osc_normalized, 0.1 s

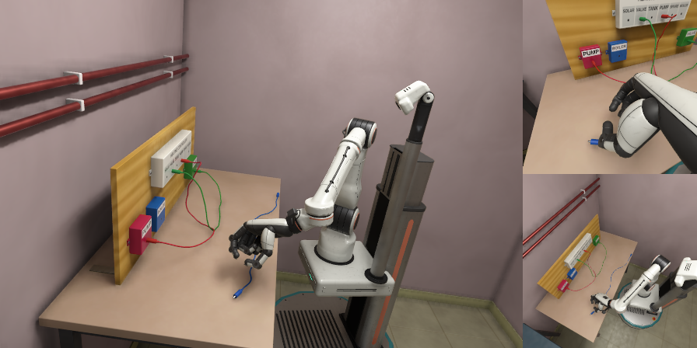R 507 306 89, 49 38 -79, 64 -77 3, 13, tips 24 42 154, 25 91 157, 9 62 106, -14 57 94, -30 56 85. Base. Camera 655 1225 757, -18 -91 -37, -98 15 12

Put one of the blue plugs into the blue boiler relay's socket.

[-0.053, 0.005, -0.067, -0.019, 0.052, 0.085, 0.81, 0.000, 0.000, 0.000, 0.000, 0.000, 0.000, 0.000, 0.000, 0.000, 0.000, 0.000, 0.000, 0.000, 0.000, 0.000, 0.000, 0.000, 0.000]
